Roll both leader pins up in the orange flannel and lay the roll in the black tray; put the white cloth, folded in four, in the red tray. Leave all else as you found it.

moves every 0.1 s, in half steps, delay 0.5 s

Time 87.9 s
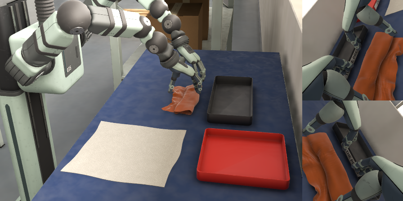C526 R523643550495600505599504514080t512493604i518585606m504585605r489586602e446568509 L529642576494600498425497566080t512507604i518414605m504415605r489414602e471557638

R494502487501466497500 L505502514497530499500
R495502489502466499500 L503504512498532501500
R496504491502468499500 L502506511498530501500
R496508491502472499500 L504508509499524498500
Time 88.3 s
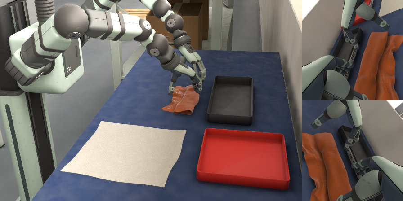C526 R523643547496600505594502533080t512493604i518585606m504585605r489586602e444570503 L530643578494600498438498578080t512507604i518414605m504415605r489414602e473559642

R496510491502476499500 L501514509499518498500
R496520493 L499522506
R496530498500496500500 L499528503
R497524499 L498520501500500500500
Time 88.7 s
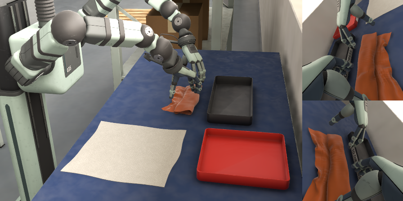C526 R522644545496600505585501553080t512493604i518585606m504585605r489586602e443572500 L531644580493600498456499590080t512507604i518414605m504415605r489414602e476562645

hold
hold
hold
hold
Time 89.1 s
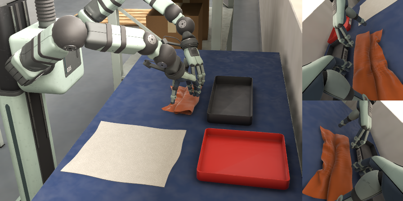C526 R522648543496600505576500565080t512493604i518585606m504585605r489586602e444575498 L532648581494600498465500594080t512507604i518414605m504415605r489414602e479566646

hold
R497496499
R497496499
hold
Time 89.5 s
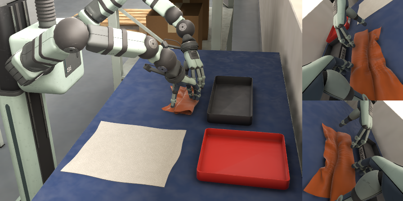C526 R522650543496600505576500565080t512493604i518585606m504585605r489586602e445576498 L532650581494600498465500594080t512507604i518414605m504415605r489414602e480567646

hold
R498500501 L498500501
R498502501 L498502501
R498504501 L498502501
R498504501 L498502501
R498504501 L498504501
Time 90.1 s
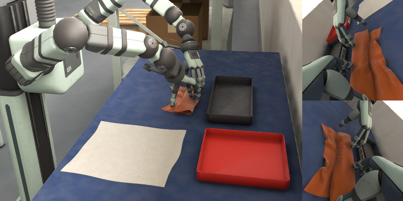C526 R522650543496600505576500565080t512493604i518585606m504585605r489586602e444576498 L532650581494600498465500594080t512507604i518414605m504415605r489414602e480567646

R498504501 L497504499
hold
hold
hold
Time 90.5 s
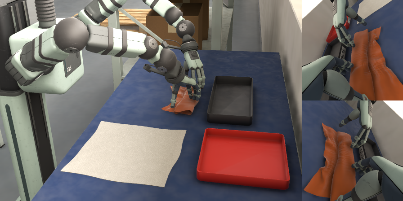C526 R522650543495600505576500565080t512493604i518585606m504585605r489586602e445577498 L532650581494600498465500594080t512507604i518414605m504415605r489414602e480567646

R497500502 L497500502
R497502502 L498502501
R497504499 L498502501
R497504499 L498504501
hold
Li500501500
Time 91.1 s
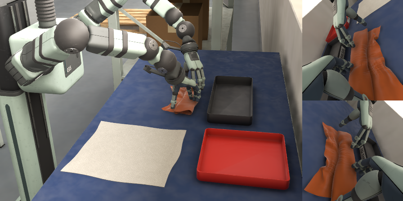C526 R522651543496600505576500565080t512493604i518585606m504585605r489586602e445577498 L532651581494600498465500594080t512507604i518414605m504415605r489414602e480567646

hold
hold
hold
R498502501 Li500502501
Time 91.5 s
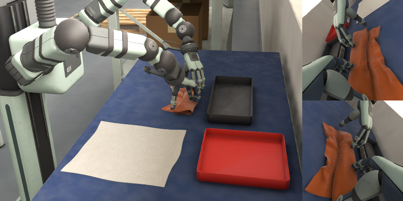C526 R521652543496600506576500565080t512493604i518586605m504585605r489586602e445577498 L532652581494600498465500594080t512507604i518414605m504415605r489414602e480568646

R498504501i499499500 L498502501
Li500503501
hold
L497502499
Li500504501
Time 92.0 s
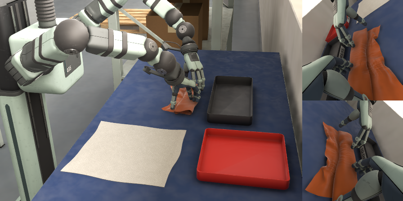C526 R521652543496600506576499565080t512493604i518586605m504585605r489586602e445577498 L532652581494600497465500594080t512507604i518413605m504415605r489414602e481568646

Ri500498500 L497502502
Li501504501
hold
Ri500498501
Ri500497501
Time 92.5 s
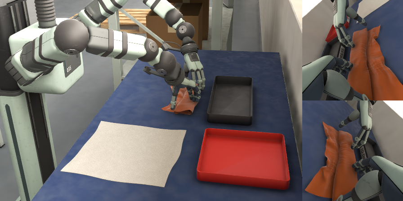C526 R522652543496600506576499565080t512493604i517586605m504585605r489586602e445578498 L532652581494600497465500594080t512507604i517414605m504415605r489414602e481568646

L498502501
R497504499i500497501
hold
L496502501
hold
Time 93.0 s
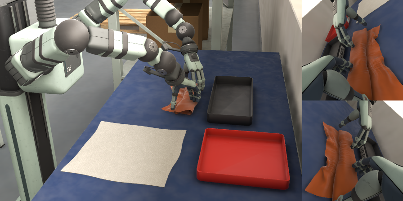C526 R522652543496600506576499565080t512493604i517587605m504585605r489586602e445578498 L532652581494600497465500594079t512507604i517414605m504415605r489414602e481568646

Ri500497501
L498502501i501503501
hold
hold
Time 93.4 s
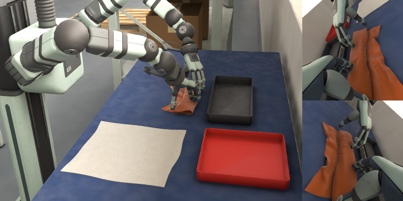C526 R522652543496600506576499565080t512493604i518586605m504585605r489586602e445578498 L532652581494600497465500594079t512507604i517415605m504415605r489414602e481568646

hold
R492506503 L492502503
R479506505 L482502505
R468504507 L471502507
R466504506i501496501 L465502509
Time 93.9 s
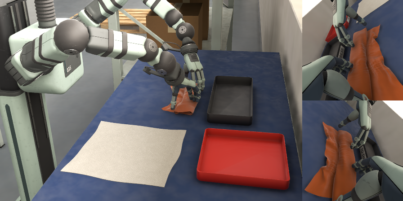C526 R522652543496600506576499565080t512493604i518586605m504585605r489586602e445578498 L532652581494600497465501594079t512507604i517415605m504415605r489414602e481568646

R466504506 L464504507i502504501
R467504508 L465504509
R465504509i500501500 L463504510i503506502
R466506506i500502499 L466504511
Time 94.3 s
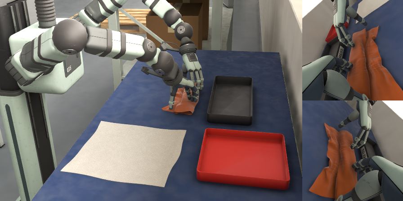C526 R519652544497600506576499565080t512493604i517586605m503586605r489586602e443577496 L529652582494600497465501594080t512507604i517414605m504415605r489414602e479566647

R464506507i499502499m501496500 L465504509
R466504506i499502500m501496501 L465504509
R467502508m500496501 L466504511i500502500m501503501
R467504508 L466502511i499501500m500504502
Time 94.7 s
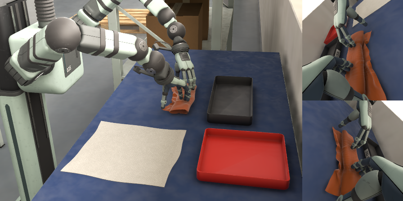C526 R512652546497600506576498565080t512493604i518583606m503588605r489586602e439575494 L522652583495600496465502594081t512507604i518414605m503413605r489414602e476563649

R464504507m501496501 L468502510
R466506506 L469502511i499500500
R473506506 L472504509i499498499
R485504503 Li499497499m501504501
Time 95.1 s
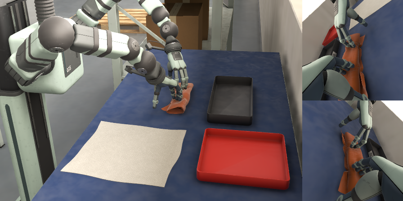C526 R506652547497600506576499565081t512493604i517586605m503587605r489586602e437574492 L516652585494600496465501594079t512507604i519416606m503413604r489414602e474561651

R494500502m500501500 L495504503m501504501
Rm500502500
hold
hold
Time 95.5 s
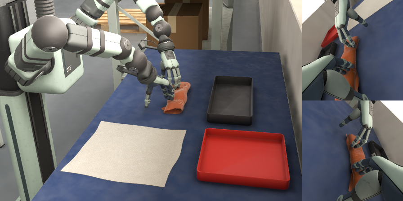C526 R499652549496600506576499565079t512493604i517586605m504584606r489586602e433573490 L509651587494600497465501594079t512507604i518417606m503413605r489414602e470558653

R498480501r501498501 L498484501m500504500
R501462502500502500500 L500464500
R507460503500508500500r500499500 L506458494500492500500m499500500
R514468503500514500500 L510470490500484500500m499497500
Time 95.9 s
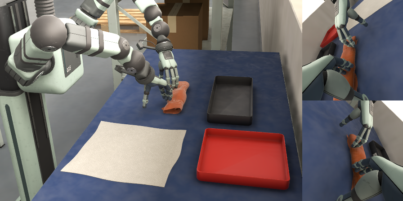C526 R498652549496600506576499565080t512493604i517586605m504585606r489587602e433573490 L509651587494600497465501594080t512507604i517415605m504414606r489414602e470557653

R522480504499522498500r500501500 L515482487502476499500
R526492506499528498500r500501500 L519492485502468499500
R529498507500532500500 L520498484502466499500
R530498509500534500500 L521498481499466498500
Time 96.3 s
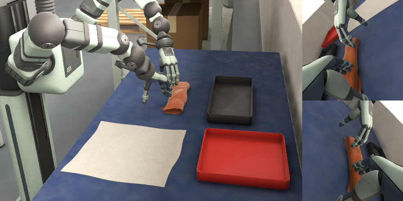C526 R499647549496600506577500564080t512493604i517586605m504585606r490585603e431571491 L509647587494600497464500593078t512507604i517415605m504417606r489414602e468556654

R532498508499532498500 L521498481499466498500
R531498506499532498500 L522500483502466499500
R526500506499528498500 L519500485502470499500
R521500505499522498500 L515500487500476500500
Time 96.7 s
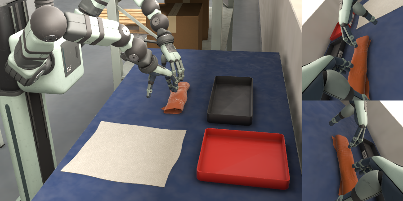C526 R505644550497600506589500546080t512493604i517586605m504585606r490586602e433567496 L514643583495600497444500583079t512507604i517415605m503415606r489414602e465553649

R509498503500514500500 L507500493500486500500
R503498501
R498498501
hold
